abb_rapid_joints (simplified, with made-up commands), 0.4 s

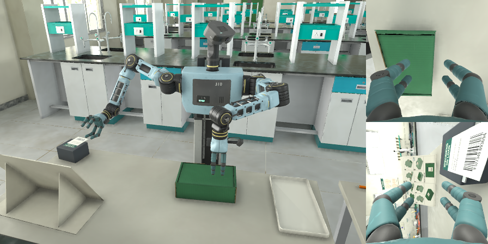R joints 57 131 -121 106 -104 -49 13, 243 -652 145, 93 -30 -22, -22 4 -97, 56, tips 18 -37 131, 19 36 131, -19 36 131, -19 -36 131. L joints 99 16 -102 74 101 -84 -125, 531 49 164, 0 0 -100, 100 -1 0, 64, tips 18 40 131, 19 -40 131, -19 -40 131, -19 40 131. Torso joints 667. Base. Camera 1485 40 771, -91 -13 -40, -14 99 -1
T_ROB_R: MoveAbsJ [57.0,130.9,-120.9,106.0,-104.5,-48.6,13.1], v10, fine, tool0;
T_ROB_R: g_MoveTo 56.3;
T_ROB_R: Set_thumb [18.3,-36.6,131.0];
T_ROB_R: Set_index [18.6,36.0,131.2];
T_ROB_R: Set_middle [-18.6,36.0,131.3];
T_ROB_R: Set_ring [-18.6,-36.1,131.2];
T_ROB_L: MoveAbsJ [99.4,16.2,-102.1,74.0,101.5,-83.6,-124.6], v10, fine, tool0;
T_ROB_L: g_MoveTo 63.9;
T_ROB_L: Set_thumb [18.3,40.1,131.3];
T_ROB_L: Set_index [18.6,-40.1,131.2];
T_ROB_L: Set_middle [-18.6,-40.1,130.9];
T_ROB_L: Set_ring [-18.6,40.2,131.1];
Set_torso [666.6];
Set_base [0.0,0.0,0.0];

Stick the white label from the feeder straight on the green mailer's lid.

T_ROB_R: MoveAbsJ [52.0,128.4,-127.9,87.8,-115.4,-61.2,32.6], v300, fine, tool0;
T_ROB_R: g_MoveTo 56.6;
T_ROB_R: Set_thumb [18.4,-36.3,131.7];
T_ROB_R: Set_index [18.6,35.6,131.2];
T_ROB_R: Set_middle [-18.6,36.4,131.1];
T_ROB_R: Set_ring [-18.6,-36.4,131.2];
T_ROB_L: MoveAbsJ [99.4,16.3,-102.1,74.0,101.5,-83.6,-124.6], v10, fine, tool0;
T_ROB_L: g_MoveTo 64.3;
T_ROB_L: Set_thumb [18.3,39.7,130.7];
T_ROB_L: Set_index [18.6,-39.8,131.2];
T_ROB_L: Set_middle [-18.6,-39.9,130.9];
T_ROB_L: Set_ring [-18.6,40.3,131.0];
